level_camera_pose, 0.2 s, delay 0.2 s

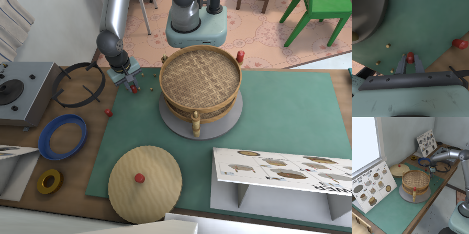R -246 612 466, 0 100 0, -82 0 -57, 21. Camera 668, -10 88 46, 99 11 0
R439653367500600500418500443021

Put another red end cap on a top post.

R448633368500600500418500443000
